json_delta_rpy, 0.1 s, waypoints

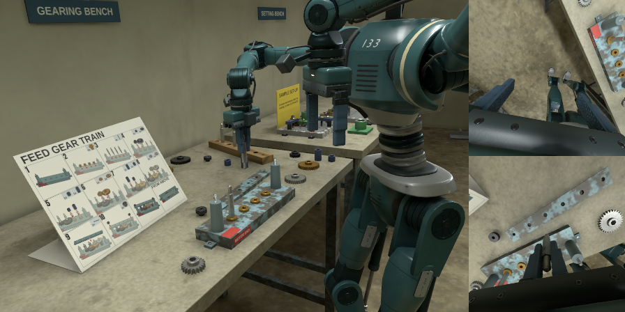R 394 -174 160, 0 -1 -100, -86 -52 1, 14. L 324 261 307, 0 0 -100, 0 -100 0, 110. Base. Camera 618 923 492, -17 -94 -30, -98 19 -6

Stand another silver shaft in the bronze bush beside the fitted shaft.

{"right": {"position": {"x": 24.0, "y": 81.8, "z": -0.4}, "rotation": {"roll": 0.3, "pitch": -0.1, "yaw": -2.3}, "grip": 0.00}, "left": {"position": {"x": -0.4, "y": 0.0, "z": 0.2}, "rotation": {"roll": -0.1, "pitch": 0.0, "yaw": 0.0}}}
